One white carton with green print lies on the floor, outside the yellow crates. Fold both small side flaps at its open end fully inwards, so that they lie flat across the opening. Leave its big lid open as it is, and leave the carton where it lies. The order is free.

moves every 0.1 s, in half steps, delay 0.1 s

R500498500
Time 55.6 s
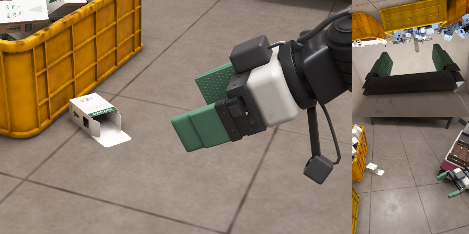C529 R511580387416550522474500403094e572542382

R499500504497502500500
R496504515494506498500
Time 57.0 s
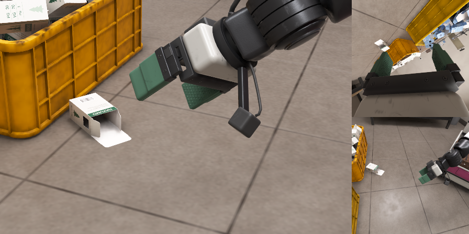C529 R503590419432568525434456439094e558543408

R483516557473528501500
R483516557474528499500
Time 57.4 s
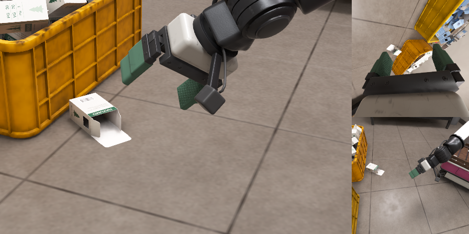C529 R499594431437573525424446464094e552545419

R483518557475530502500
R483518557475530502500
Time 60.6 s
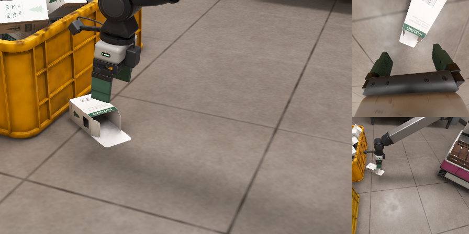C529 R475640521490599504534500594094e501577510

R500534513493522486500
R500522506498514490500
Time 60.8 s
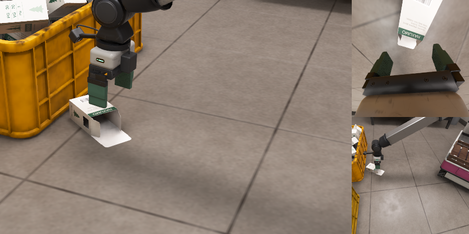C529 R475645523496600501544501590094e498582513

R502510501500508494500
hold
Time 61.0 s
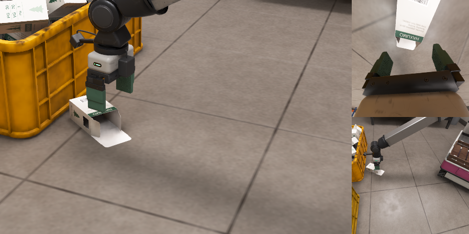C529 R475647523500600500548500588094e495585515

R500498500
R500498500500500500500
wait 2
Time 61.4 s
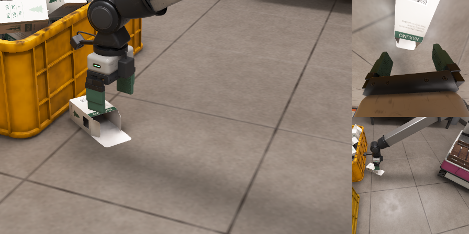C529 R475648523500600500548500587094e495585515

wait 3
R500494500
hold
hold
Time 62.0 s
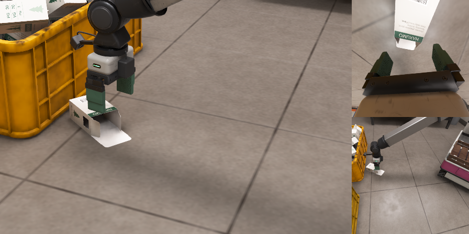C529 R475647523500600500548500588094e495585515

hold
R500508500
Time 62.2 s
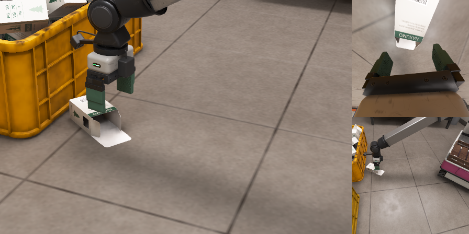C529 R475647523500600500548500588094e495585515

R500520500
R502534501
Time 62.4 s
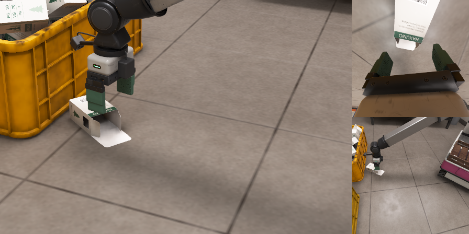C529 R475649523500600500548500588094e495587515

R500542503500498500500
R499542504500490500500
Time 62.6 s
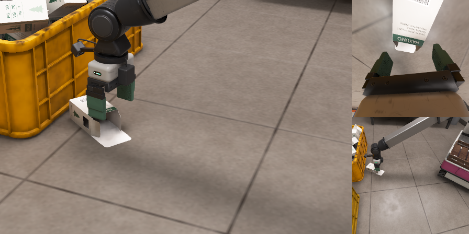C529 R476654523500600500548500588094e495592515

R495538506500482500500
R495530506500476500500
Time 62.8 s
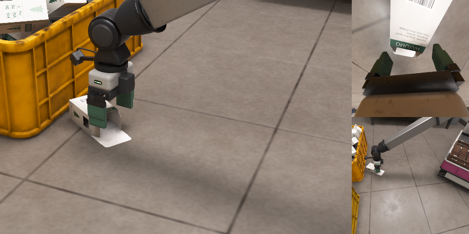C529 R475659524500600500542500591094e495596516

R495526506500476500500
R496518505500482500500
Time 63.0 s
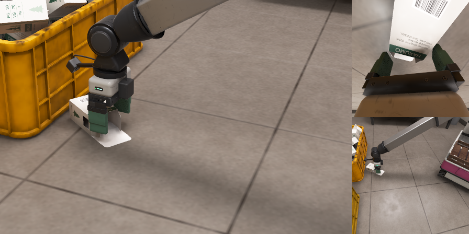C529 R475662525500600500534500594094e494599517

R497512503500490500477
R500504506
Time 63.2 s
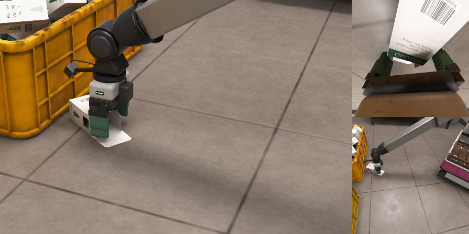C529 R474663525500600500530500595094e494600517

R501500508500498500470
R501498508
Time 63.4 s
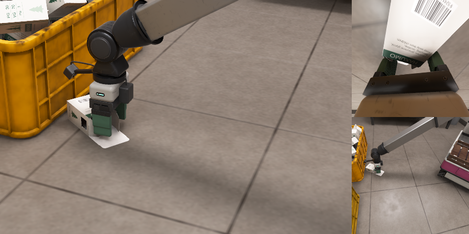C529 R474664526500600500529500596064e494601518

R502496507502500501494
R502496507
